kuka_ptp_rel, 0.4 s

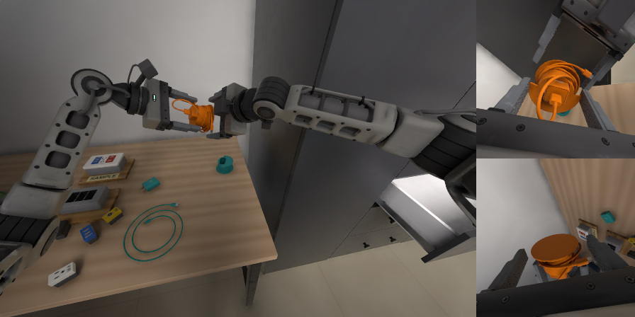R joints 87 24 -82 95 56 -41 -22, 568 73 424, 60 65 -46, -64 5 -76, 94. L joints 51 32 -20 96 -102 74 -63, 563 124 438, 47 -75 -46, -80 -15 -58, 78. Torso joints 443. Base. Head 0 39. Camera 126 0 628, 78 0 -62, 0 -100 0

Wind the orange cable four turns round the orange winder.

R: PTP_REL {A1 0.82, A2 8.81, A3 -2.77, A4 15.47, A5 -10.77, A6 -5.18, A7 0.28}
L: PTP_REL {A1 -4.75, A2 3.28, A3 2.72, A4 3.70, A5 0.47, A6 -1.94, A7 0.43}
L: GRIP(68.1)
